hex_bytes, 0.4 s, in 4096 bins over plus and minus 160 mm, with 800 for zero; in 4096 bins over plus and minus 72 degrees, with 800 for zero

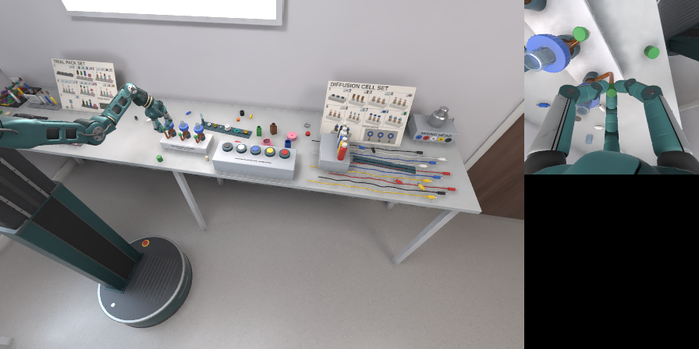R -534 848 980, 0 100 0, -94 0 -34, 10, tips 0 -14 152, 11 7 152, -11 6 152. Base. Camera 986, -3 79 62, 100 3 0

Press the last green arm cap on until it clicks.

8057FE857800800800FFF800800800800800800800800800800800800
